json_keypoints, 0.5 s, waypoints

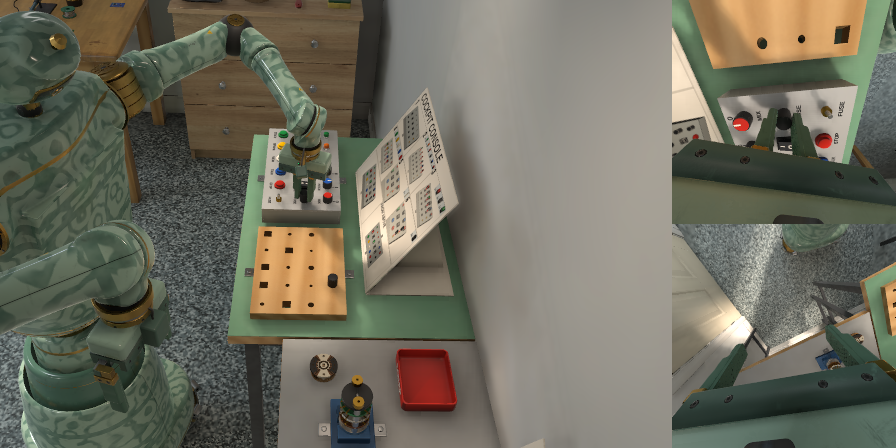R 425 -308 259, 0 0 -100, 0 100 0, 110. L 453 350 46, -1 1 -100, -100 3 1, 20. Base. Camera 763 -707 969, -16 72 -68, 96 26 5
{"right": {"points": [424.8, -308.2, 379.3, 424.6, -373.2, 259.3, 424.7, -243.2, 259.4]}, "left": {"points": [454.3, 348.2, 166.2, 433.0, 350.3, 46.4, 473.2, 348.9, 46.0]}, "base": [0.0, 0.0, 0.000]}

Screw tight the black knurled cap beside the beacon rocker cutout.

{"right": {"points": [424.4, -308.3, 379.4, 424.3, -373.2, 259.4, 424.4, -243.2, 259.4]}, "left": {"points": [453.8, 348.7, 165.7, 436.8, 359.4, 46.0, 468.3, 339.6, 45.5]}, "base": [-0.1, 0.0, 0.000]}
